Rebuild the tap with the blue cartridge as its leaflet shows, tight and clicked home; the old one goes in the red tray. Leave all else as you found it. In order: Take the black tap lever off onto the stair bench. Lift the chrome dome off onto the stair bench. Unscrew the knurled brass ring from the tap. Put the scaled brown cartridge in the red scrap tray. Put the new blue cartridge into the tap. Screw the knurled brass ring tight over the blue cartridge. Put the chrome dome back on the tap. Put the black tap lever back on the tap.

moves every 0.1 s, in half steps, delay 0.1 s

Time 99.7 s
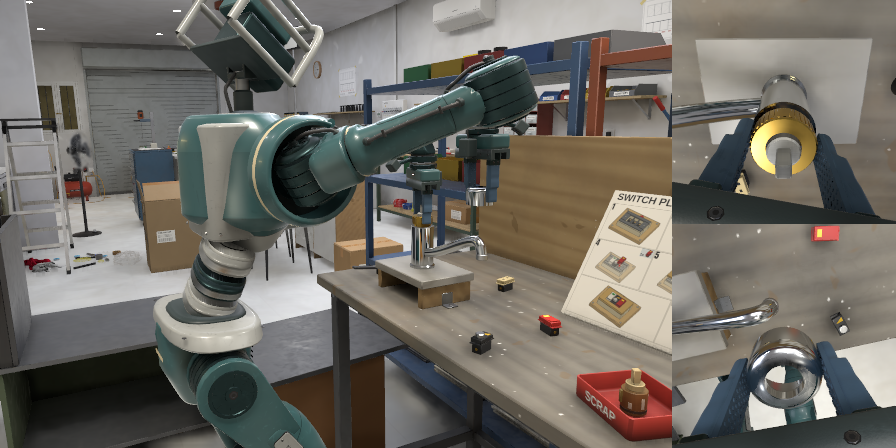C511 R575538514500600500541500409054e561489441 L554560569500600500482500598050e493513612

hold
L500500500500510500500
L500500500500514500500
L500500500500514500500
L500500500500510500500
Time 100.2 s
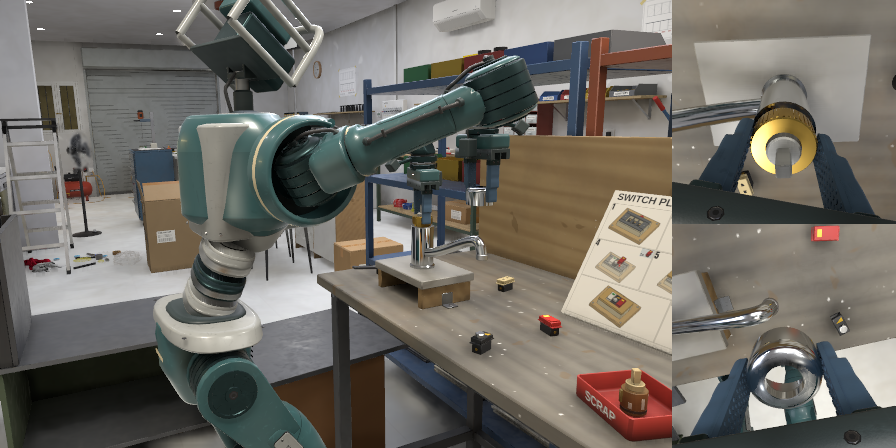C511 R575538514500600500541500409054e561489441 L554560569500600500486500599049e493513611

L500500500500508500500
hold
hold
L498500499500504500517
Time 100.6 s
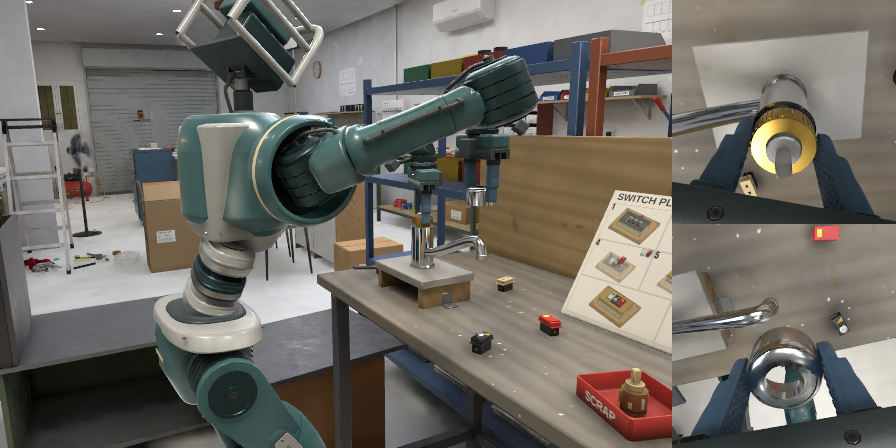C511 R575538514500600500541500409054e561489441 L554560569500600500489500599049e493513611

hold
hold
hold
hold
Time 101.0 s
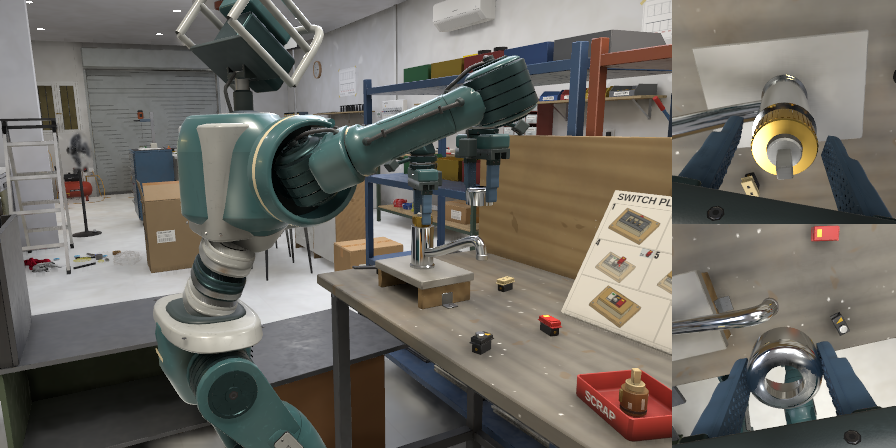C511 R575538514500600500541500409054e561489441 L554560569500600500491500600066e493513611

hold
L502498501
L500492500
L500482500
L500468500
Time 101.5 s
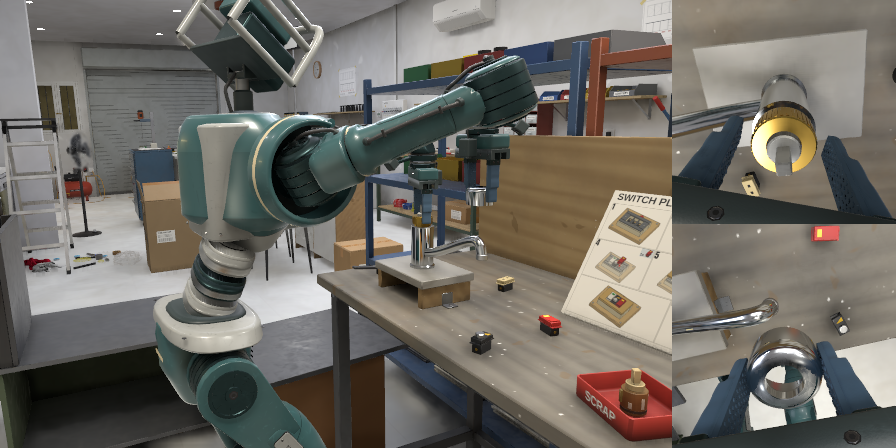C511 R575538514500600500541500409054e561489441 L554559569500600500491500600066e493513611

L500458500500498500492e501470496
L498450503500492500500e496470499
R498500503 L495446508500480500500e494472501
R494502517 L487454523500454500500e485476512
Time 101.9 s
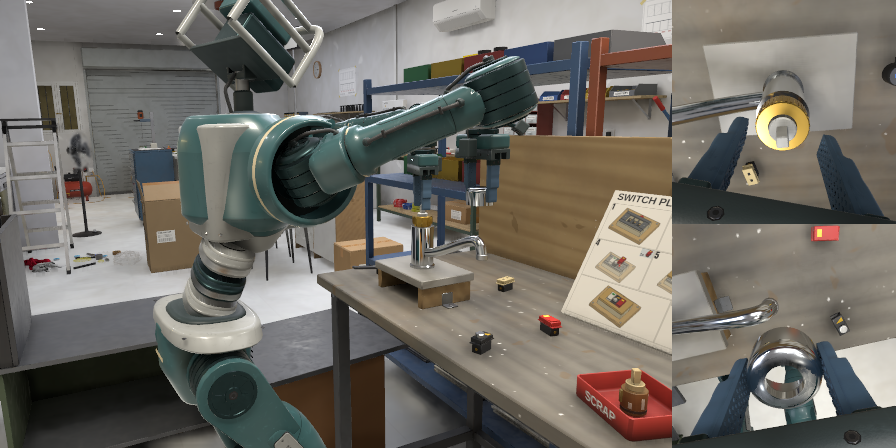C511 R575538514500600500541500409054e561489441 L554550570500600500487500599058e492508611

R487504535 L479468539500428500500e475484524
R477504564 L469486559500408500500e462490537
R471504588 L463502571500398500500
R464504606 L460520579500394500500
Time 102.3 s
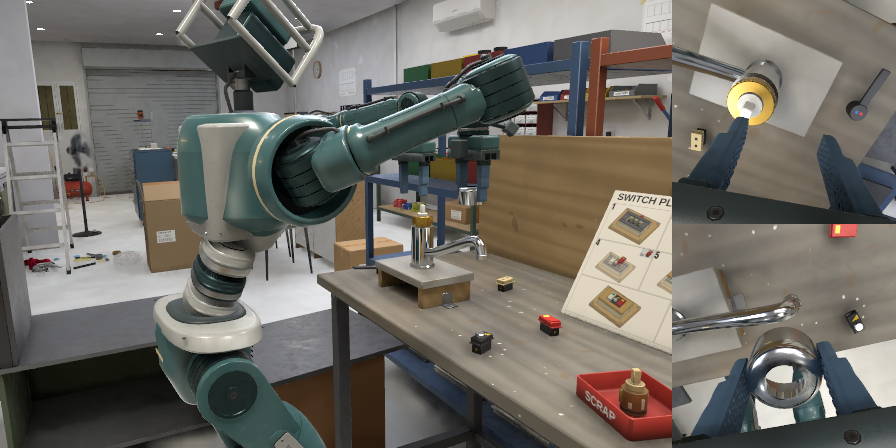C511 R572539524500600500541500409054e562487447 L549544579500600500437500577058e487504616

R460502612e497486608 L460534579500392500500
R458504616e489488612 L462546573499392502500
R458504616e482496612 L464552570499392502500
R459510614e476504611 L466560566500392500500
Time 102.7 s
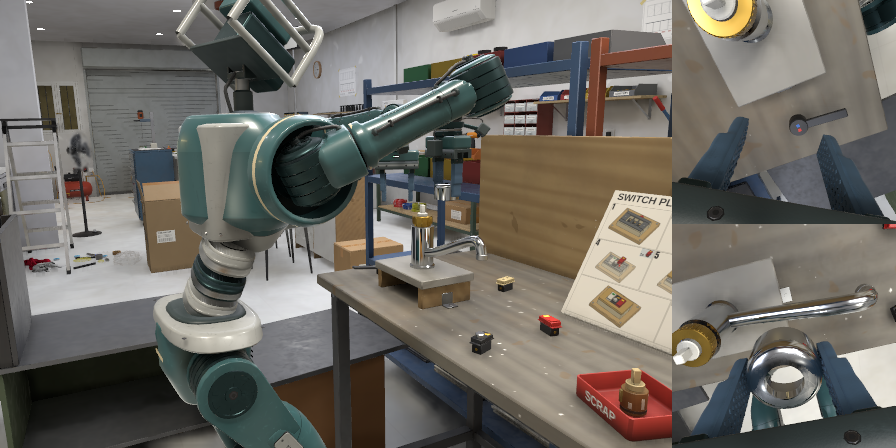C511 R563539548500600499541499409054e562485470 L541552595500600500400500510058e475507626

R463516607 L470566561500392500500
R471526584 L472572554500394500500e454526523
R480536556 L476578549499394502500e463524516
R491540528 L479582539499392502500e472530513
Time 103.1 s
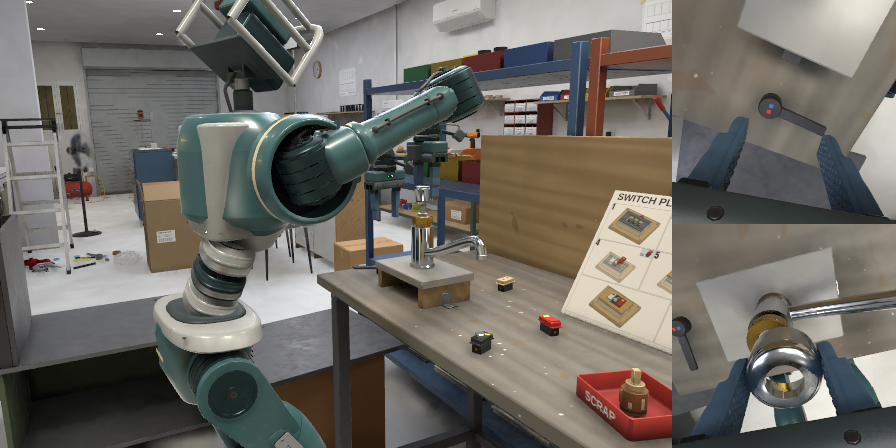C511 R556544568500600499541500409054e556487492 L535567608501600500423500436058e464513632

R499540509 L483582530500392500500
R500532500 L489572521502392501500
R499524497 L494562513502394501500
L498548506500406500500
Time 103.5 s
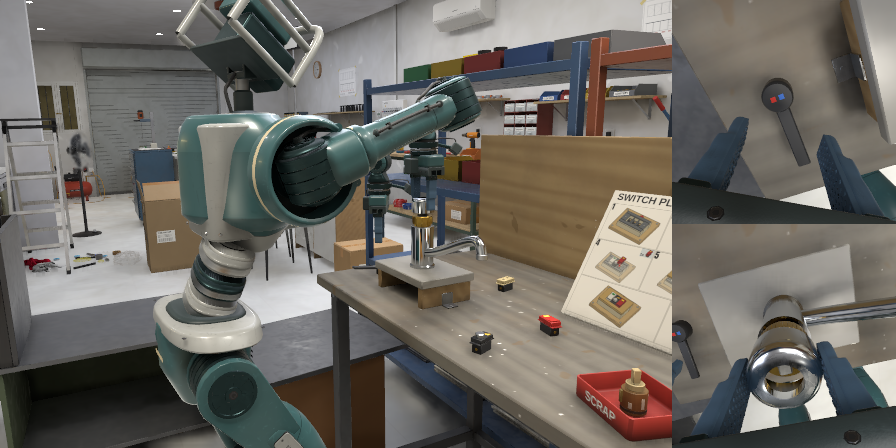C511 R555551571500600500541500409054e556491495 L531583614500600500491500400058e459520634

L499534502500422500500e498514499
R500500500 L499524502500448500500e500504500
L500520500500474500500
hold
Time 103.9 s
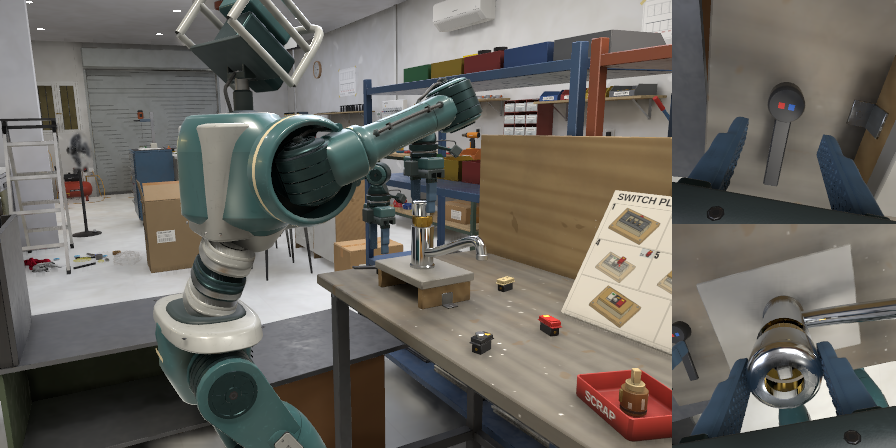C511 R555552570500600500541500409054e556492495 L531590614500600500539500408058e459523634

hold
hold
L500500500
R500502500 L502502501
R500512500 L507512504
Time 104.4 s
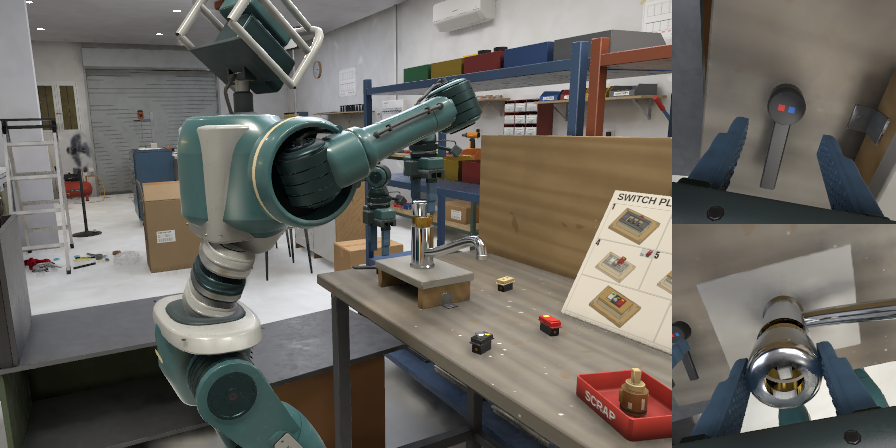C511 R555552571500600500541500409054e556492495 L531591614500600500540500408058e460524634

R500522500 L513522506
R500528500 L513538506
R500528500 L509548504
R500522500 L503546502
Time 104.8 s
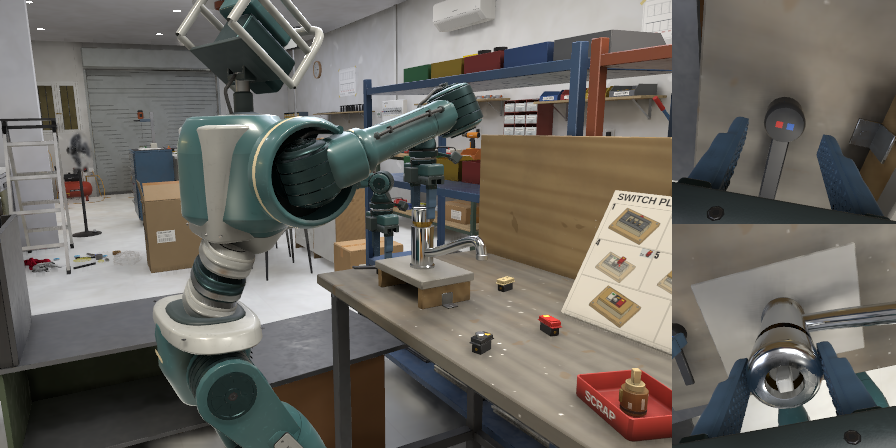C511 R555557570500600500541500409054e557494496 L533597615500600500540500408058e462526633

R500514500 L502536501
L500526500
R500502500 L500520500
L500510500
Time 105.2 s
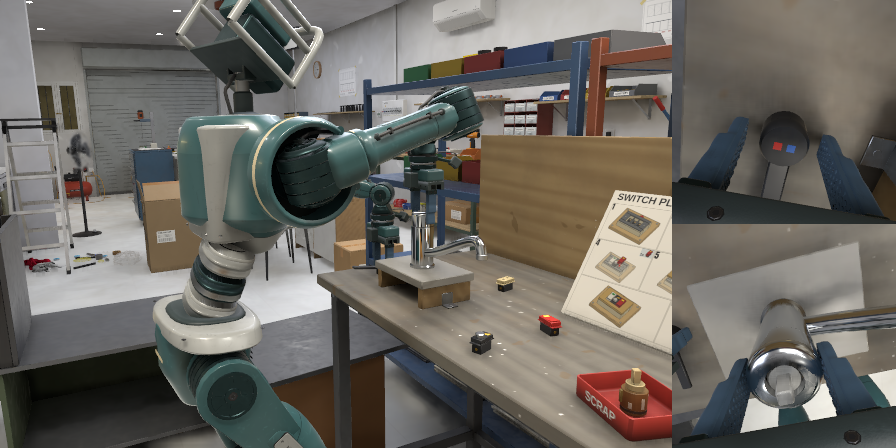C511 R555559570500600500541500409054e557495496 L534604615500600500540500408058e463530632

hold
hold
R500508500 L500500500500500500460
R500514500 L500500500500500500460
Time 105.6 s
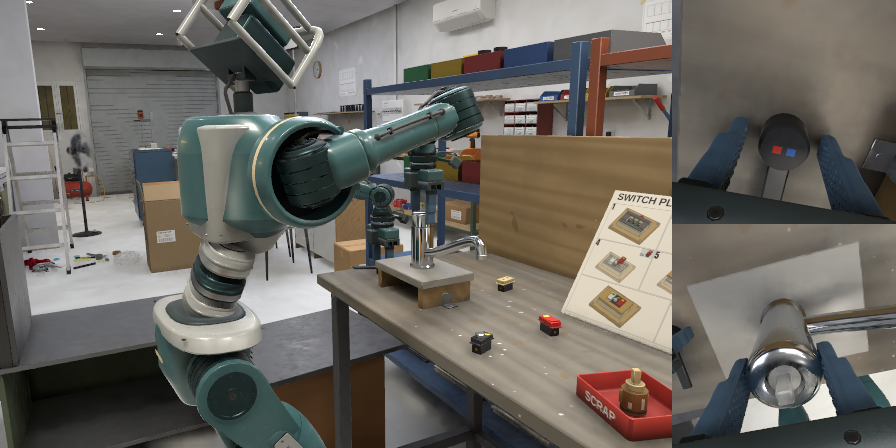C511 R555559570500600500541500409054e557496496 L534605615500600500540500408057e463531631

R500520500 L500500500500500500460
R500526500 L500500500500500500460
R500528500 L500502500500500500464
R500528500 L502500501
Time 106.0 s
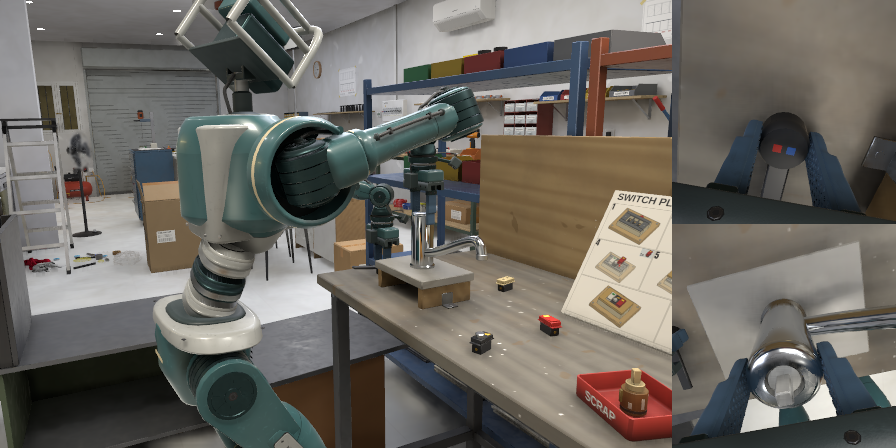C511 R555559570500600500541500409054e557496496 L533604615500600500540500408036e463531631

L502494501
L502484501
L502472501
L502458501
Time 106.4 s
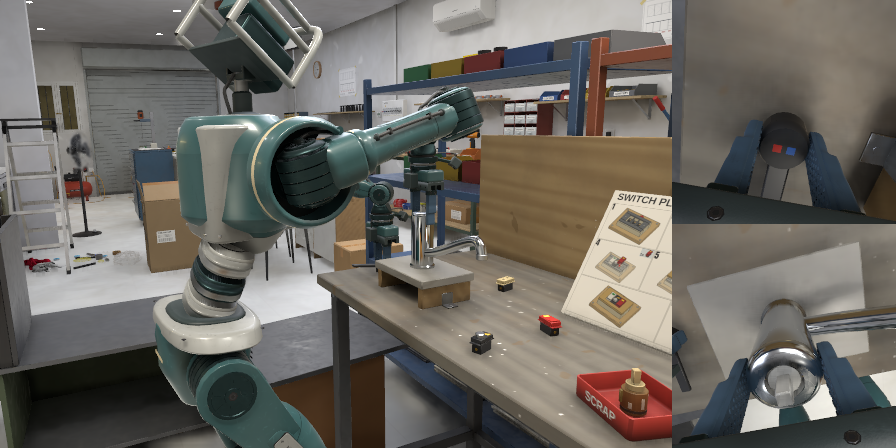C511 R555559570500600501541500409054e557496496 L533602615500600500540500408036e462530632

L502438501
L501418503e490458508
L498400503e487450508
L495388504e488450507
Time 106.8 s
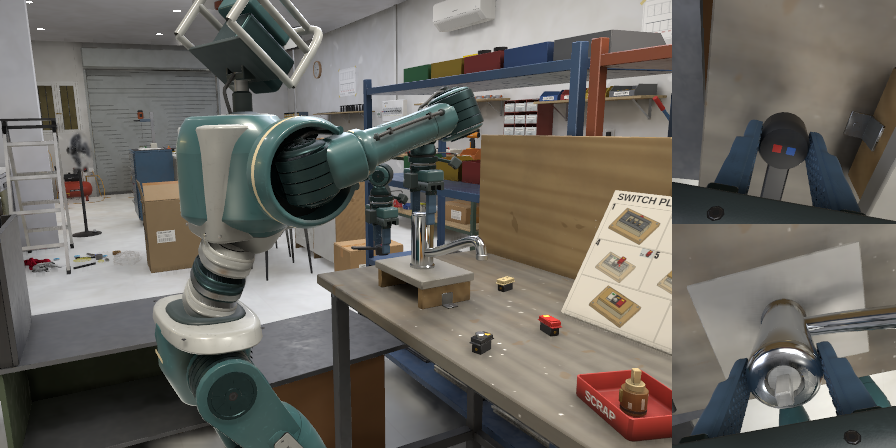C511 R555559570500600501541500409054e557496496 L533588615501600501540500408036e461524633

L490386508e487456506
L488386511e485456505
L483388515e481456504
L478390519e479456503
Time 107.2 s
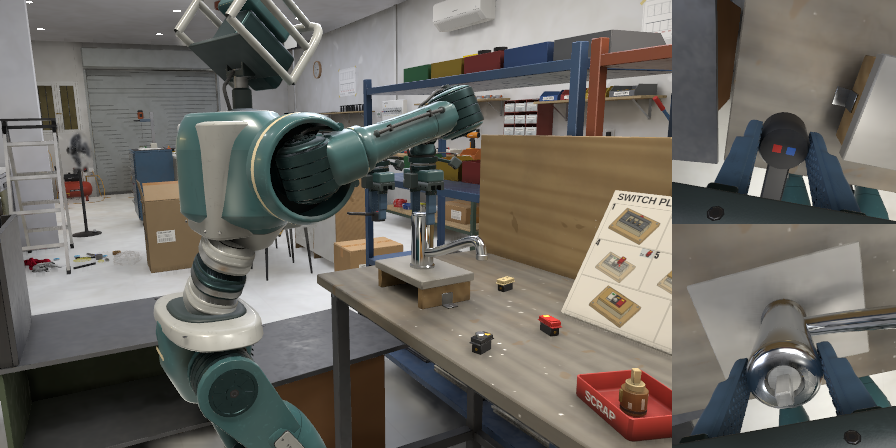C511 R555559570500600501541500409054e558495496 L531563617500600501540500408036e458515634

L476396518e480460501
L480406516e484462499
L487432513
L493456510497498501500
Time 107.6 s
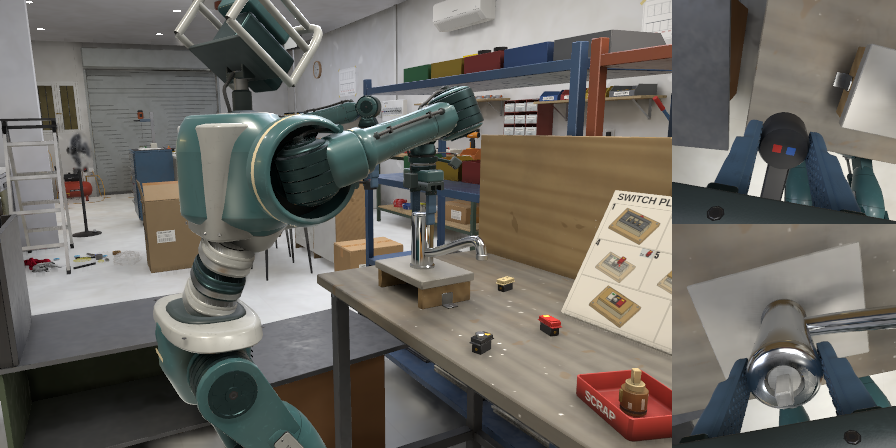C511 R555559570500600501541500409054e558496496 L526542620501600501540500408036e454506635

L499478504
L501494503500500500500
L503502502
hold
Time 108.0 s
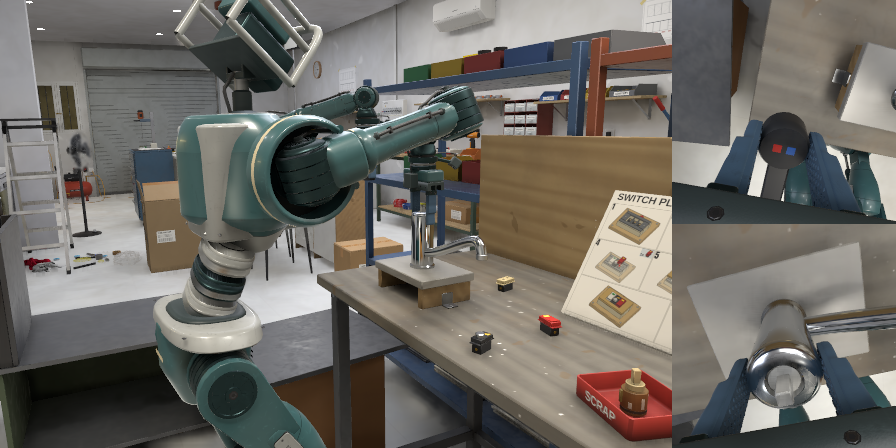C511 R555559570500600501541500409054e558496496 L525537621501600500541500409036e454504634

L503502502
hold
L505502503
L505504503
L505504503
hold
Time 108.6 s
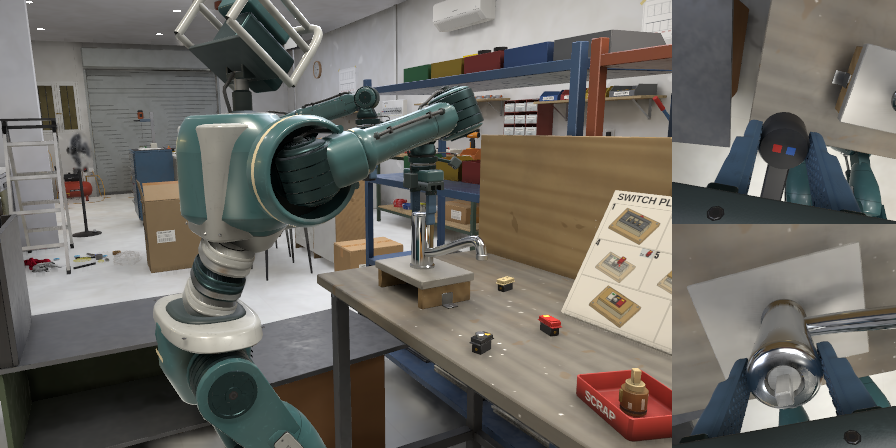C511 R555559570500600501541500409054e558496496 L525538621501600500541500409036e454504634

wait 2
R500514500
R500502500
R500498500
hold
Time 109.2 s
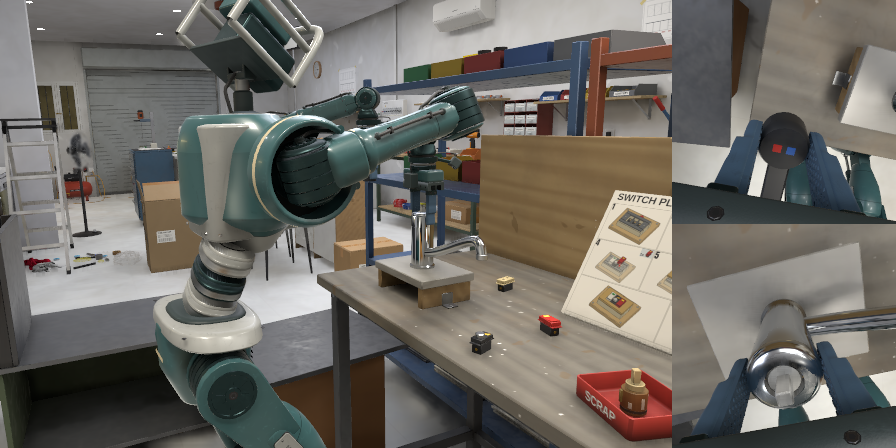C511 R555559570500600500541500409054e558495496 L526538621500600500541500409036e454504634

R500496500
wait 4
R500498500499500502522
R500500500
hold
